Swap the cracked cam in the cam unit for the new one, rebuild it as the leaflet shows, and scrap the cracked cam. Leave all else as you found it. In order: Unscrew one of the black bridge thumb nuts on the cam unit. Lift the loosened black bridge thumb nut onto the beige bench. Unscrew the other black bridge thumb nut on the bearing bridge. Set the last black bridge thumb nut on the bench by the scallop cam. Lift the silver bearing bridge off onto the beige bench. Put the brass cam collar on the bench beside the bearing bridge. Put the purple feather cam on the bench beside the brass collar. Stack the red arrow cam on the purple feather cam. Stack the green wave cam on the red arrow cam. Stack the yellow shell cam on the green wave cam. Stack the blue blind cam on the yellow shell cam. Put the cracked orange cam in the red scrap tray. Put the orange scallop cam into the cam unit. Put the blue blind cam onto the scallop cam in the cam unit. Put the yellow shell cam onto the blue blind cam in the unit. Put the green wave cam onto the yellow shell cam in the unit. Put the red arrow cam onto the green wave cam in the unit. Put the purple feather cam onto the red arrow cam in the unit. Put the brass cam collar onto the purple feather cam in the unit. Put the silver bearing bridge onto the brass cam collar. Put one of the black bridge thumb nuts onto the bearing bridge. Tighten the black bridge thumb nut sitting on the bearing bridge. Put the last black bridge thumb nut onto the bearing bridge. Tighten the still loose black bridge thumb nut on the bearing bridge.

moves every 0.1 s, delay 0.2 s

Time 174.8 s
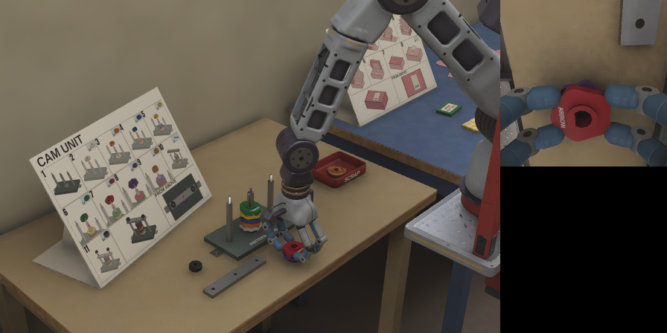C530 R527738573501600500427500568032t519476632i518524632m482525632r482475632e571592580

Rt500506497i500489495m500489494r500513494
Ri500490496r500512495
Rm500490496
hold
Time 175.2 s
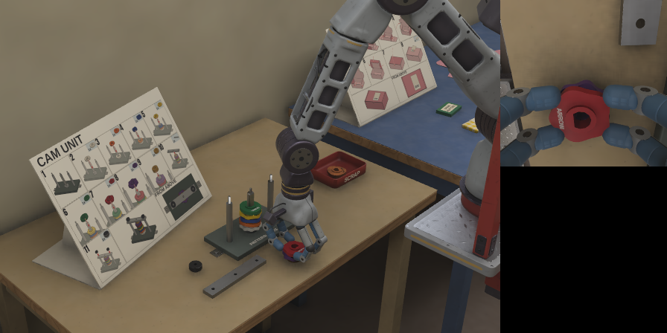C530 R527738573501600500427500568031t519476630i518523630m482523630r482476630e570592580

hold
R500492500
R499483501
R495472505
R490467510
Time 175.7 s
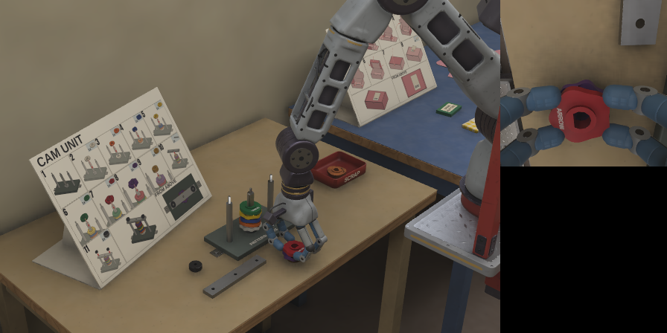C530 R527736573501600500427500568031t519476630i518523630m482523630r482476630e573590580

R483464516500501500500
R477466522
R473468527500501500500
R471472529
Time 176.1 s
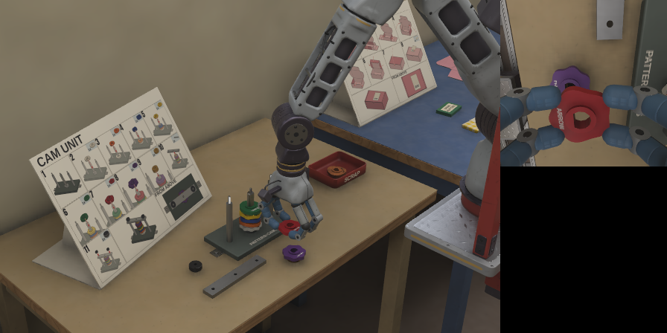C530 R521721579500600500428500569031t519476630i518523630m482523630r482476630e579584585

R469477530500501500500
R470483530
R476492525
R483500517
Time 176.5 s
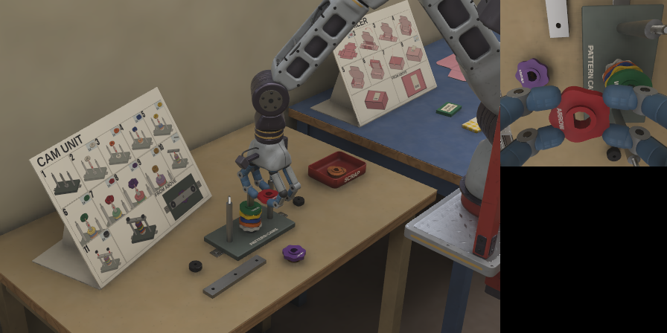C530 R510712590500600500429501570031t519476630i518523630m482523630r482476630e578584592

R491504509
hold
R500500500
hold
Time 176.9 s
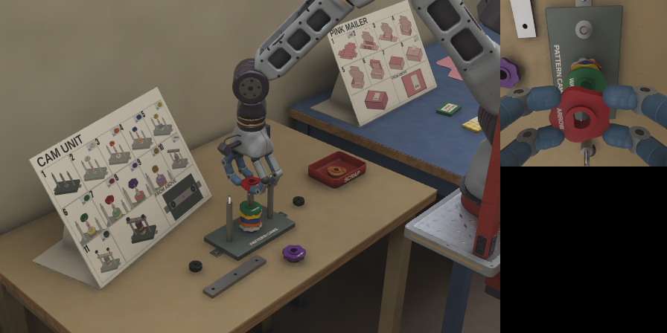C530 R504711596501600500429501570031t519476630i518523630m482523630r482476630e575587594

hold
hold
R499505500500502500500
R498510501500504500500
R499512501
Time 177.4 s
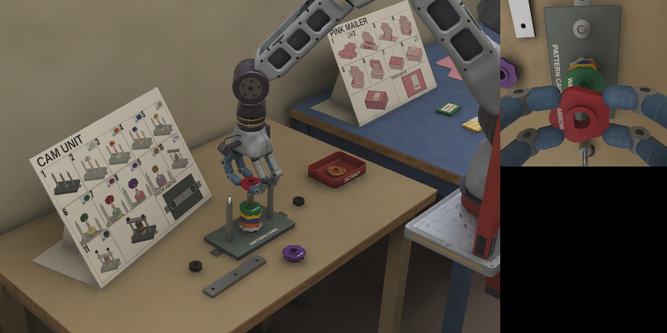C530 R504711596500600500429500570031t519476630i518523630m482523630r482476630e575587594

R500510500
R500509500
R500508500
hold
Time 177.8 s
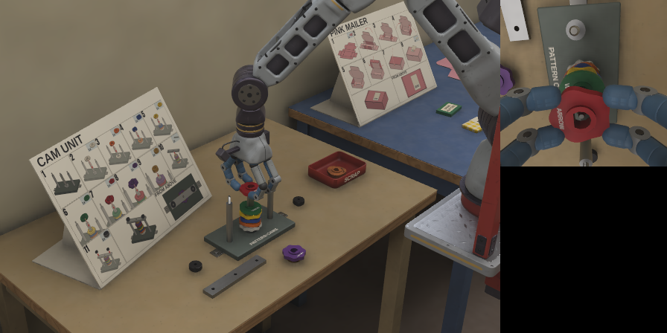C530 R504716596500600500431500572031t519476630i518523630m482523630r482476630e573589594

hold
hold
R500510500
R500518500
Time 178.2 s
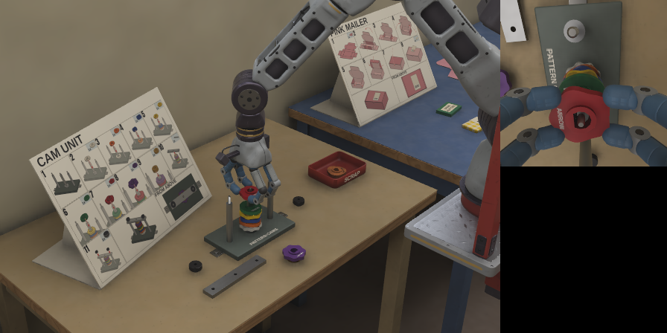C530 R504717596500600500431500572031t519476630i518523630m482523630r482476630e572589594

R500519500
R501511500t500504498i500493497m500493498r500509496
R500506500t500501499i500497499m500498499r500503499
R500502500t500499500i500500501m500499500r500500501
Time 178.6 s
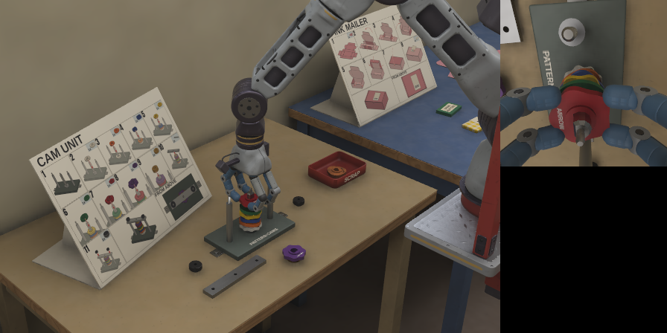C530 R504723596501600500431500572031t519476630i518523630m482523630r482476630e569593595

Ri500501500m500500499r500499500
Rt500499500m500501500
Rt500499500r500499500
Rt500497500i500503500m500503500r500497500
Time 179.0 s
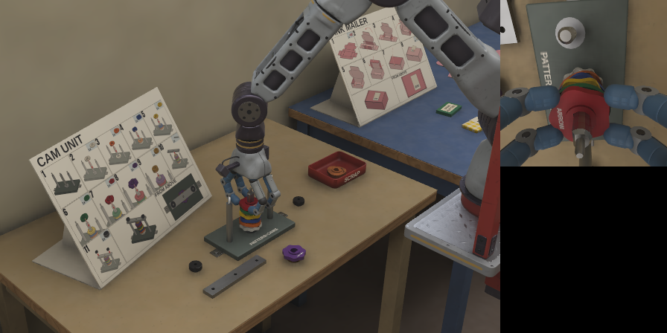C530 R504724596500600500431500572034t519474630i518524630m482525630r482474631e568593595

Rt500495500i500504500m500504500r500495500
Ri500505500m500505500
Rt500498500i500503500m500502500r500498500
Rm500501500
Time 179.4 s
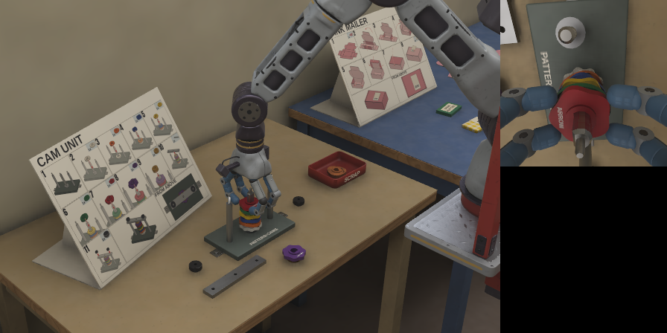C530 R504724596500600500431500572043t519470630i518528630m482529630r482470631e568593595

Rt500501500r500501500
Rt500499500i500502500m500502500r500499500
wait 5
R500490500
R500479500
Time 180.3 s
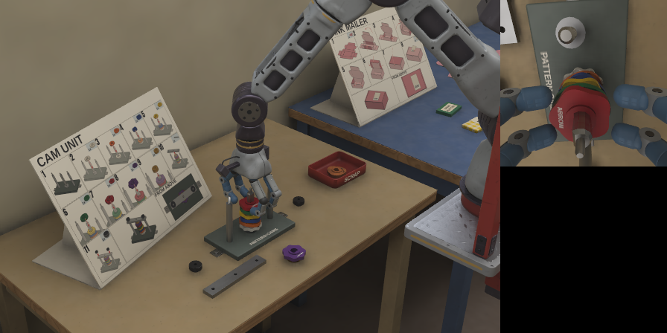C530 R504724596500600500431500572047t519468630i518531630m482531630r482468631e568593595

R500470500
R501471499
R507479493
R515491485
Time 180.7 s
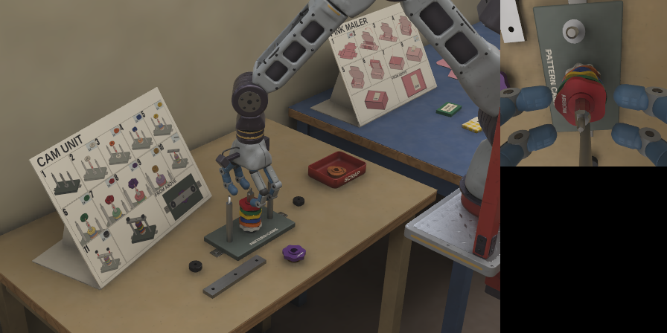C530 R504714596500600500431500572047t519468630i518531630m482531630r482468631e574588594

R524504477
R528512472500499500500
R530519470
R530522470500499500500
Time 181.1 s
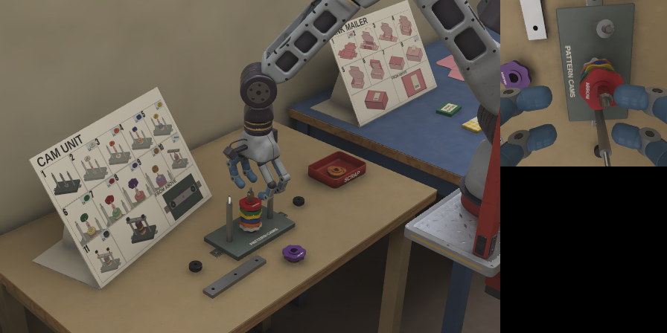C530 R511713589500600500431500572047t519468630i518531630m482531630r482468631e579584590

R529525472500499500500
R526527474
R519527481499499500500
R513523488
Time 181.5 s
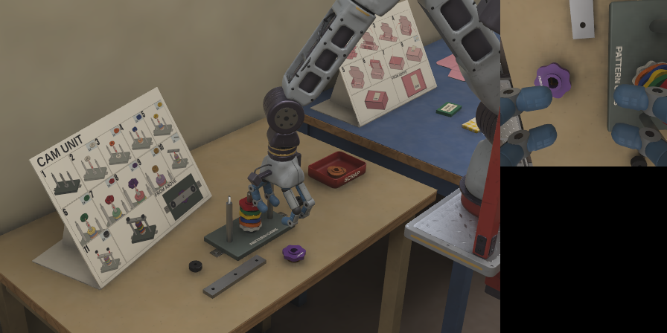C530 R524724576500600501430500571047t519468630i518531630m482531630r482468631e579585583

R506514495
R502505498
hold
hold
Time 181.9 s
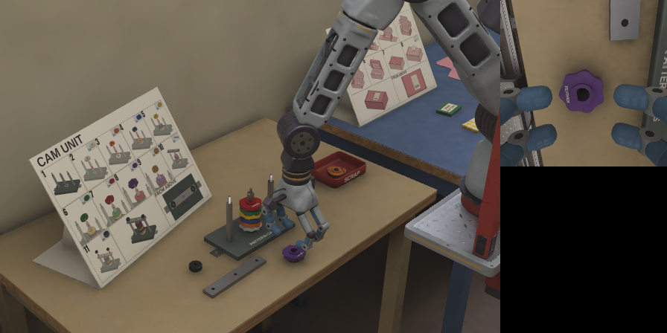C530 R527731573500600500429500571047t519468630i518531630m482531630r482468631e576587581

R500511500500497499500
R501521500500495499500
R500524500
R500518500
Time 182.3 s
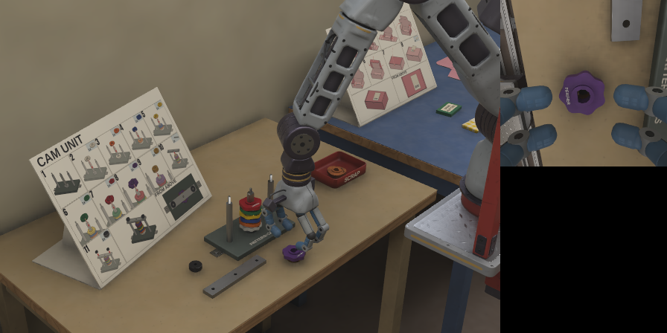C530 R527733573501600500427501569047t519468630i518531630m482531630r482468631e573590581

R500513500
R500508500
R500504500
R500502500
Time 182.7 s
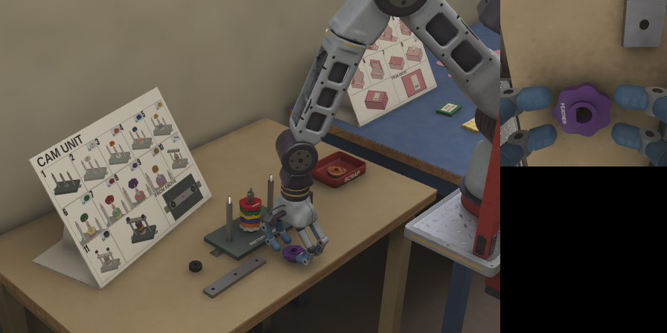C530 R527741573501600500426501567047t519468630i518531630m482531630r482468631e569593580

hold
Rt500503500i500497500m500497500r500503500
Rt500506500i500493500m500493500r500507500
Rt500509500i500490500m500490500r500510500
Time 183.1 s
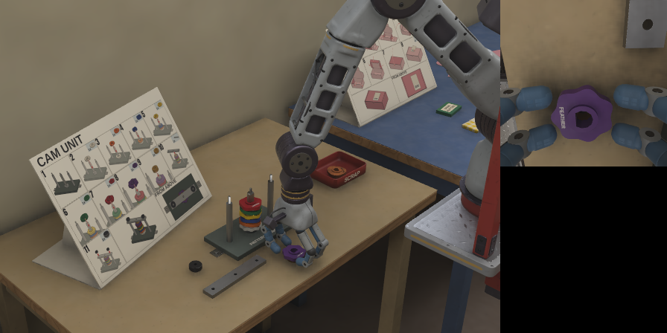C530 R527741573501600500426501568044t519470630i518530630m482530630r482470631e568594580

Rt500510500i500489500m500489500r500512500
Rt500505501i500495501m500498501r500502500
Rt500500499i500496498m500496498r500504498
Rt500502497i500492495m500491495r500508495
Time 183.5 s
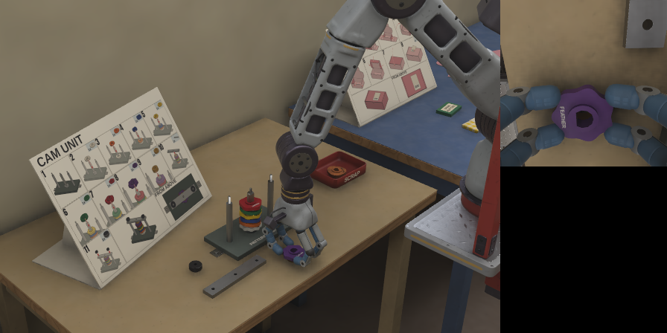C530 R527741573501600500426501567034t519475632i518525632m482525632r482476632e569594580

Rt500505496i500488494m500488494r500512494
Ri500490495
Rm500491496r500511495
Rm500491497
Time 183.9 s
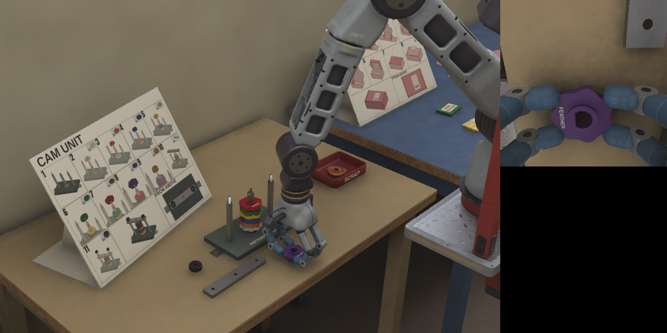C530 R527741573501600500426501568033t519475630i518523630m482523629r482475630e568594580

hold
hold
R500492500
R499483501
R496471504
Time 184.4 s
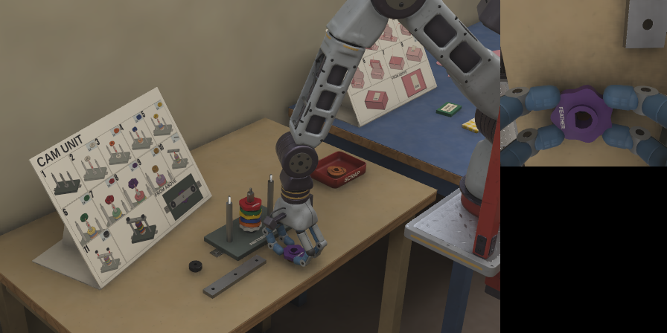C530 R527740573501600500426501568033t519475630i518523630m482523629r482475630e569593580

R491465509500501500500
R484461516
R477463522500501500500
R472466527
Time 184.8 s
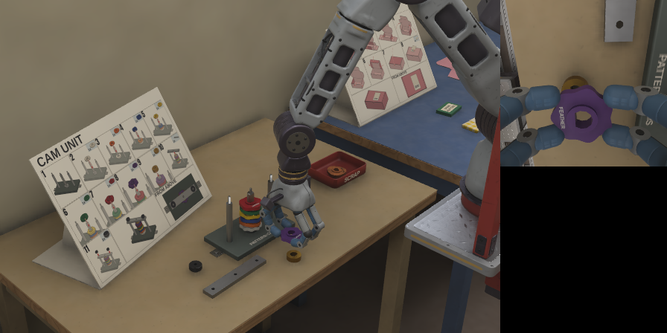C530 R523725578500600500427501568032t519475630i518523630m482523629r482475630e577586584

R470469529501501500500
R469474531501502500500
R470479530
R475490525500501500500
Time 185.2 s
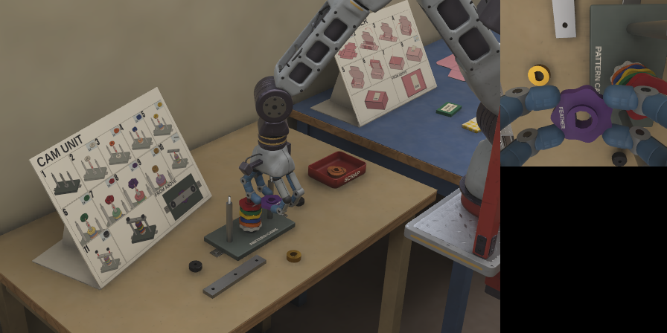C530 R512714588500600500428500569032t519475630i518523630m482523629r482475630e579584590

R482498518
R490502509
hold
hold
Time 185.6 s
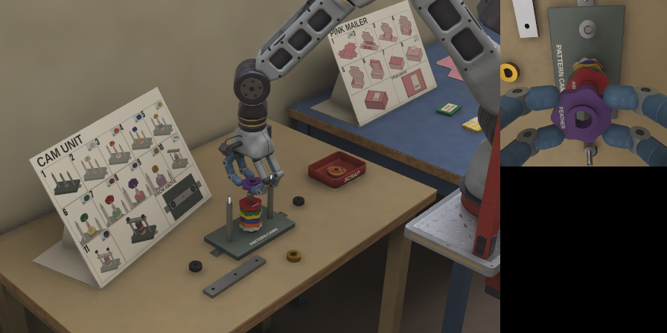C530 R504711596501600500429501570032t519475630i518523630m482523629r482475630e575587594

hold
R500505500
R500510500500501500500
R500513500
R500511500
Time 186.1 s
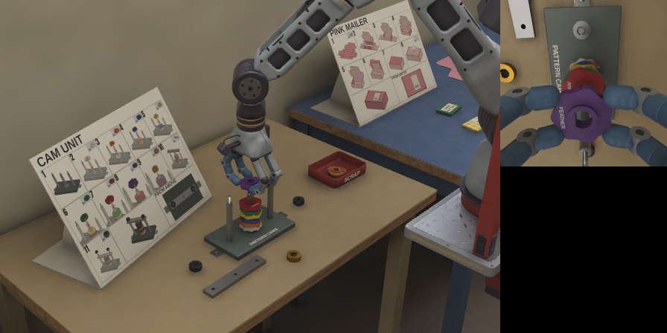C530 R504712596500600500429500570032t519475630i518523630m482523629r482475630e574588594

R500509500
R500507500
hold
hold
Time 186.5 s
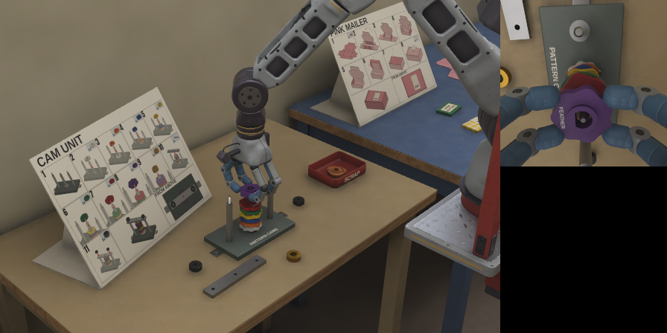C530 R504717596500600500429500571032t519475630i518523630m482523629r482476630e572589594

R501500500
hold
R500501500
R500505500
R501510500
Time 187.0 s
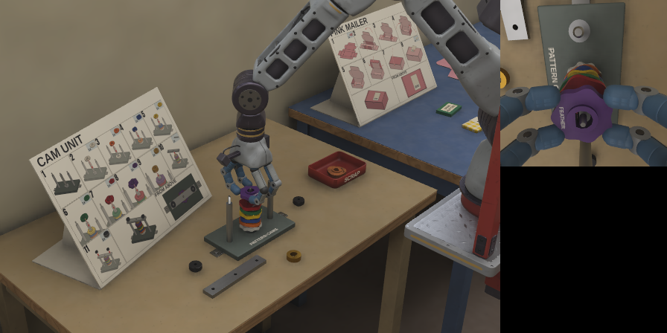C530 R504718596501600500429500571032t519475630i518523630m482523629r482476630e572589594

R501510500
R501508500t500504498i500493498m500494499r500509497
Rt500501499i500497499m500498499r500503499
R500503500t500499500i500499500m500499500r500499500
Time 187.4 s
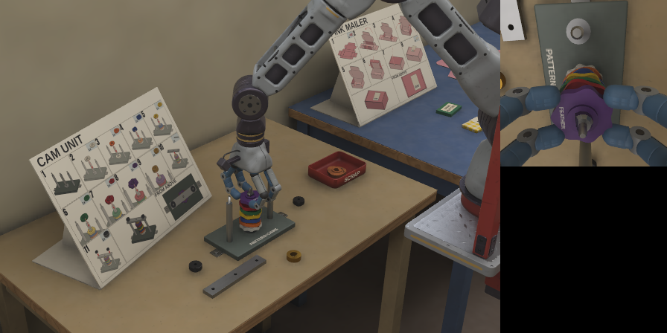C530 R504721596500600500429500571033t519475630i518524630m482524630r482476630e570591594

R500501500i500500499m500500499
Rt500499500i500500499m500500499r500499500
Rt500499500i500501500m500501500
Rt500496500i500503500m500503500r500497500
Rt500495500i500504500m500504500r500496500
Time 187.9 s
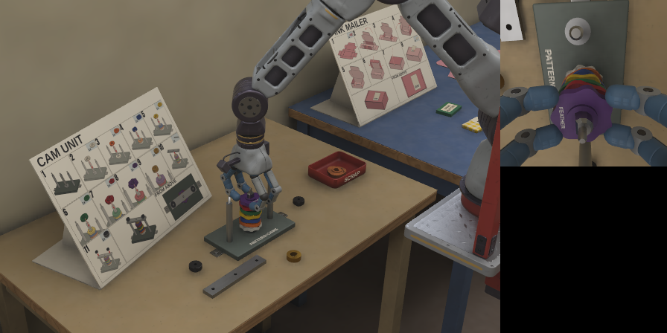C530 R504722596501600500429500571036t519473630i518525630m482525630r482474630e570591594

Rt500497500i500504500m500504500
Ri500502500m500502500
Rt500498500i500503500m500503500r500498500
Rt500499501r500498500
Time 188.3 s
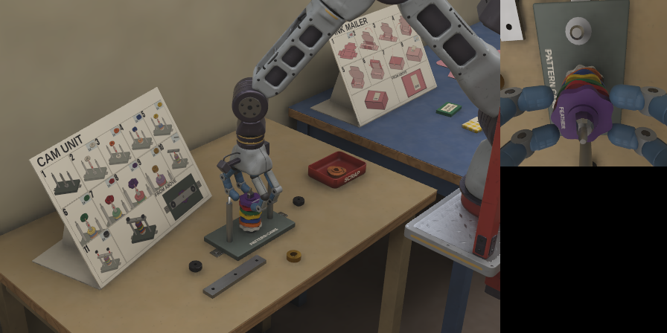C530 R504722596501600500429500571044t519469630i518529630m482529630r482470631e570591594

Ri500502501m500502501
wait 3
R500492500
R500484500
R500477500
R502477499t499501500i500499500m500498500r500502500
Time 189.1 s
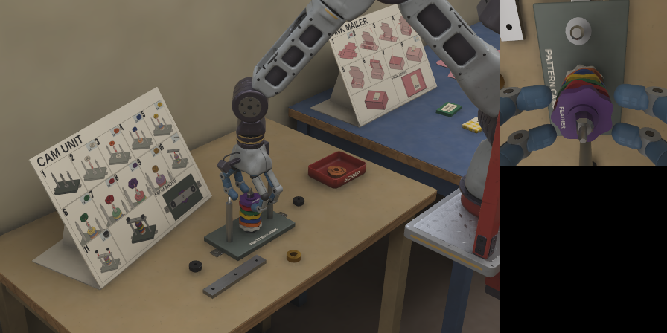C530 R504720596500600500429500571048t519468631i518532631m482532631r482468631e572590594

R509482493t499500501r500501500
R518490486t500503499i500495498m500494498r500505498
R528501479t500502500i500498500m500498500r500502500
R535510474t500501499i500497499m500497499r500503499
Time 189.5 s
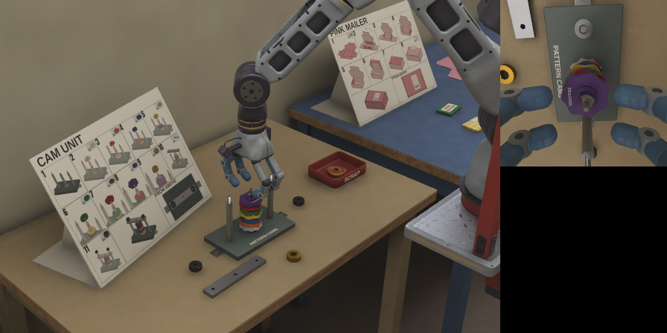C530 R506712594500600500429500571047t518469631i518531631m482530631r482469630e577585593

R537519472t500501500i500500501m500501501r500499501
R536524474
R532530477r500499501
R528534480
